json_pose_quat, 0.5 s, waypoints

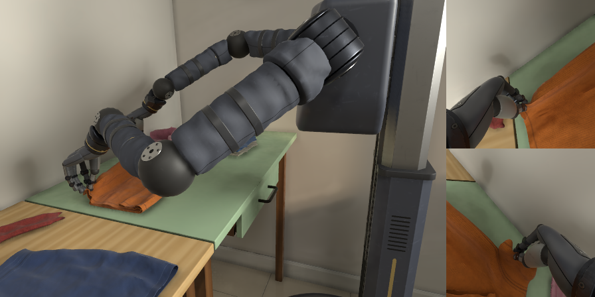R 710 -88 879, 9 3 -100, 96 27 9, 0, tips 16 39 125, 22 51 126, 8 51 126, -13 47 122, -28 48 109. L 669 192 845, 8 0 -100, -100 0 -8, 0, tips 14 -41 125, 22 -52 126, 2 -50 125, -12 -47 122, -27 -49 109. Base. Camera 35 823 1201, 33 -89 -31, -94 -34 -4
{"right": {"position": [0.710, -0.088, 0.879], "rotation": [0.027, 0.603, 0.796, 0.037], "gripper": 0.000, "thumb": [0.016, 0.039, 0.125], "index": [0.022, 0.051, 0.126], "middle": [0.008, 0.051, 0.126], "ring": [-0.013, 0.047, 0.122], "little": [-0.028, 0.048, 0.109]}, "left": {"position": [0.669, 0.192, 0.845], "rotation": [0.027, -0.708, 0.705, -0.030], "gripper": 0.000, "thumb": [0.014, -0.041, 0.125], "index": [0.022, -0.052, 0.126], "middle": [0.002, -0.050, 0.125], "ring": [-0.012, -0.047, 0.122], "little": [-0.027, -0.049, 0.109]}, "base": [0.000, 0.000, 0.000]}

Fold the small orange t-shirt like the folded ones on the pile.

{"right": {"position": [0.701, -0.087, 0.882], "rotation": [0.031, 0.617, 0.785, 0.044], "thumb": [0.021, 0.084, 0.099], "index": [0.018, 0.025, 0.113], "middle": [0.005, 0.038, 0.119], "little": [-0.028, 0.049, 0.109]}, "left": {"position": [0.666, 0.192, 0.846], "rotation": [0.036, -0.707, 0.705, -0.039], "gripper": 0.001, "thumb": [0.022, -0.084, 0.099], "index": [0.018, -0.025, 0.112], "middle": [0.005, -0.038, 0.119], "little": [-0.027, -0.050, 0.109]}, "base": [0.000, 0.000, 0.001]}
